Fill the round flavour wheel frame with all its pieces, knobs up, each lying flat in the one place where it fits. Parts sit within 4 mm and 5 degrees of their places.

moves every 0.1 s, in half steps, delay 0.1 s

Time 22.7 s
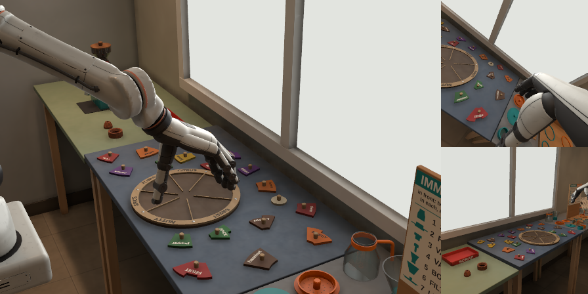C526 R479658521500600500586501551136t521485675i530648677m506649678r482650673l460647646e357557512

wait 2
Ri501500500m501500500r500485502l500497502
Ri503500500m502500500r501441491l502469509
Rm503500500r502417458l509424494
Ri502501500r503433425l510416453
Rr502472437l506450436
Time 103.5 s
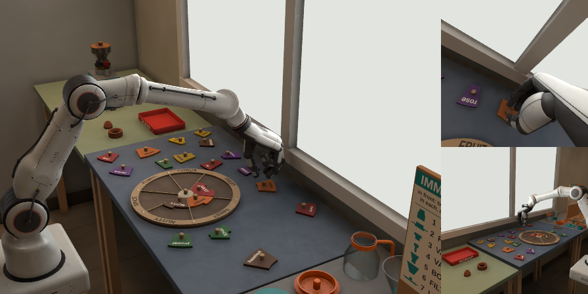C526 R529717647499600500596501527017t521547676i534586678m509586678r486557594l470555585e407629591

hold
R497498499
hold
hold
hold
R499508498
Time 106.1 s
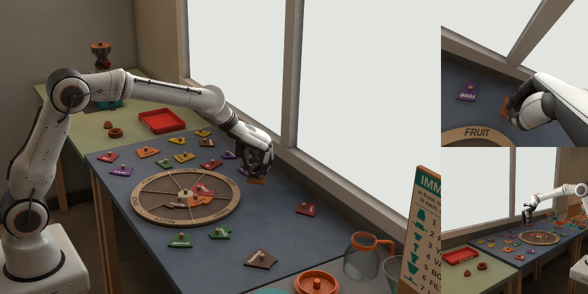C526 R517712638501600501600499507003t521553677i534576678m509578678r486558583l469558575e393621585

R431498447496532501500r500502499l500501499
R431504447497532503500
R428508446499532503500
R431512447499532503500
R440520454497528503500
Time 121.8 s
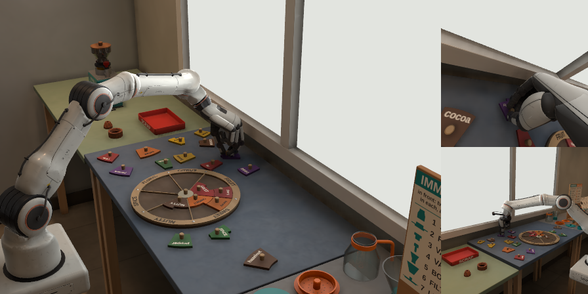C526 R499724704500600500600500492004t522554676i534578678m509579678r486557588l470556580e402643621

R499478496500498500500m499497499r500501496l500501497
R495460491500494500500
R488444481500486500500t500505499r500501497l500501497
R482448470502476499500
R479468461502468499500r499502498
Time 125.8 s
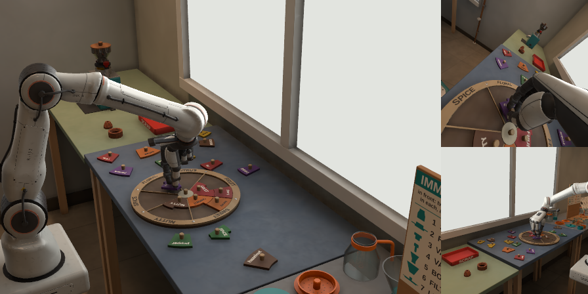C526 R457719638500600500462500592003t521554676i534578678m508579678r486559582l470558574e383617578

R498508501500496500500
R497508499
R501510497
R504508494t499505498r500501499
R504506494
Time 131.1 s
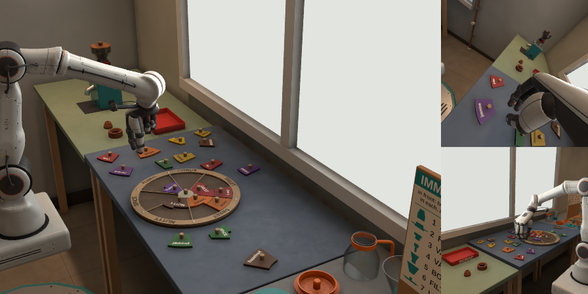C526 R419711682500600500463500593016t522548676i534586678m508586678r486557593l470555585e341614621

R447526478
R469522486501502502500
R486520492
R497510497
hold
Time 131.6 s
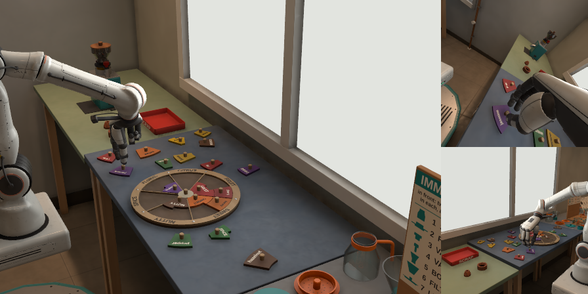C526 R409718677500600500465500594016t522548676i534586678m508586678r486557593l470555585e334613619

hold
R500510500
R499520498
R499524498
R501520497t500501501i500497500m501497500
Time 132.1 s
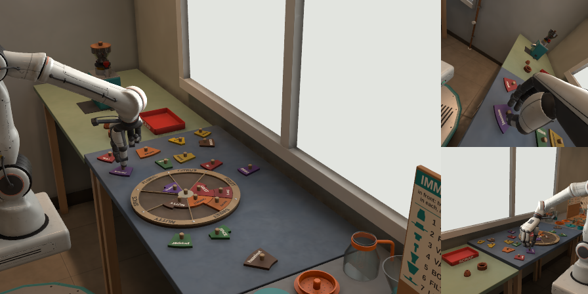C526 R409721677500600500465500594016t522548676i534586678m508586678r486557593l470555585e336613620

R500516500t500504500i500495500m501495500
R500512500i500495500m500495500
Rt500505500i500495500m500494500
Ri500495500m500494500
R499500498t500499500i500494500m500498500
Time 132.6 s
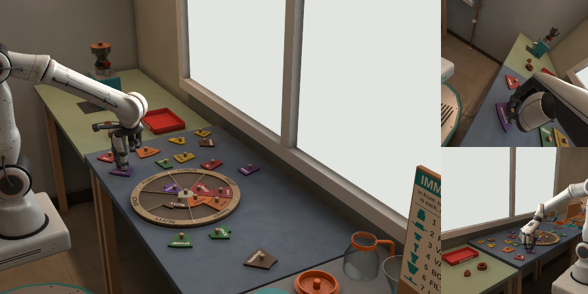C526 R409724677500600500465500594006t522552677i534579678m509579679r486557593l470555585e337613620

Rt500503498i499498499m500498498l500500499
Rt500507498i499499499m499497498r500501496l500501497
Rm500498499r500500496l501500496
R500496500t500505499r500500496l501501496
R500486500t500503499m500498499r500500496l501501497
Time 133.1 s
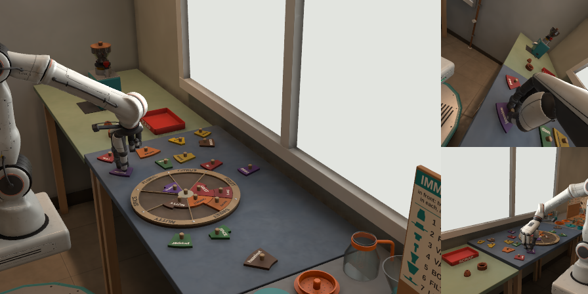C526 R409724677500600500465500594004t521553676i534578678m509578678r486557590l470556581e337613620

R503472497500504500500l500501497
R508458493500514500500t500504499r499501497l500501497
R514452491500522500500
R518460487500530500500i499498499r500502498
R522476485500534500500t501505499m500497499l500500499
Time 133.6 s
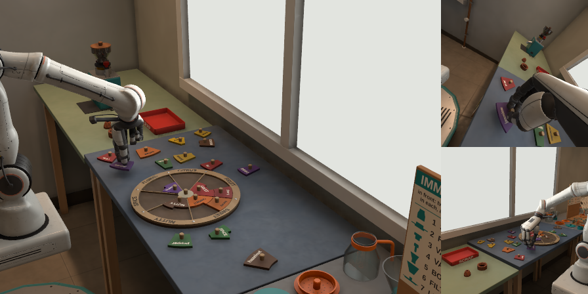C526 R411715676500600500477500597004t521553676i534578678m509578678r486558585l469558577e330614618

R524488484500536500500r500502498l500500498
R523494483500538500500t501505498r499501498
R523494483499538498500t500505498i499497499r499501498
R523496483499536498500
R522494485499536498500
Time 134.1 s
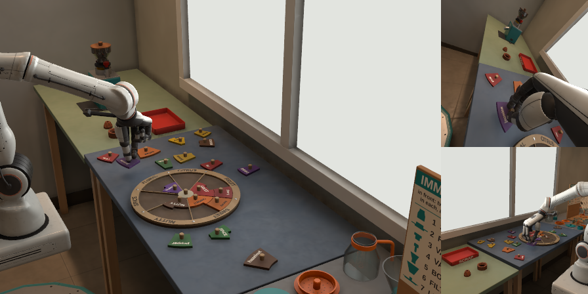C526 R418712671499600500512500599004t522553676i533579678m509578678r485560582l469558575e323614617

R524496484499538498500
R524494484499538498500
R523496483499536498500
R523496483499536498500
R524498484499536498500
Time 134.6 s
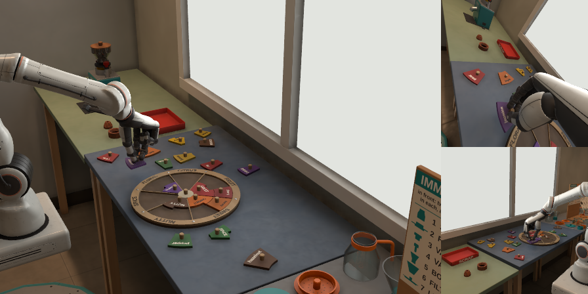C526 R424711667499600500545500589004t522553676i533579678m509578678r485560582l469558575e317615616

R522498485499536498500
R521500483499538498500
R523500483499538498500
R524500484499536498500
R524502484497536499500
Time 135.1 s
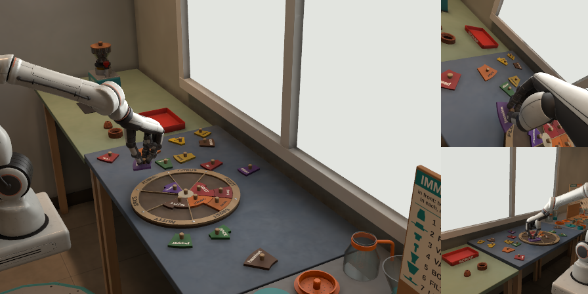C526 R431711663499600501574500568004t522553676i533579678m509578678r485560582l469558575e314616614

R524504484497536499500
R524502484499536498500
R524504484499538498500
R523504483497538499500
R524504484497536499500
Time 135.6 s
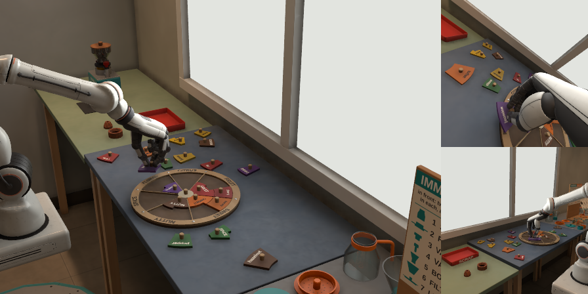C526 R438712659499600501593500538004t522553676i533579678m509578678r485560582l469558575e315616613

R524504484497536499500
R524504484497536499500t499505499i500497499r500500499l501501499
R524504484497538499500
R523506483497536499500
R520512486497532499500
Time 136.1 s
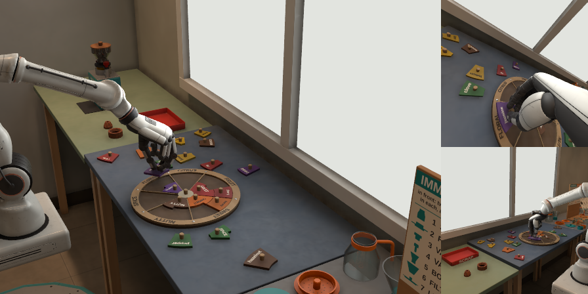C526 R444713655499600501600501504004t522553676i534578678m509578678r485560582l469559574e320615614

R517518487497526499500
R512522491497516499500
R507522495497510499500
R501514497
hold
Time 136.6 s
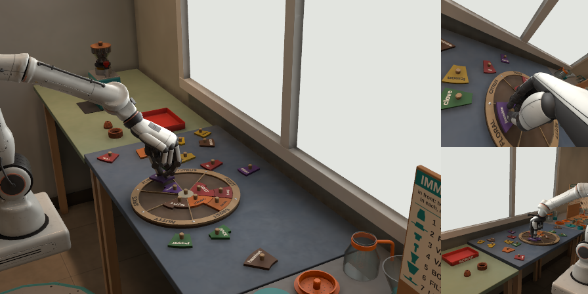C526 R447718652500600500599500486004t522553677i534578678m509578678r485560581l469559574e325614615

hold
hold
R500502500498494501500
R500506500499490503500
R500508500
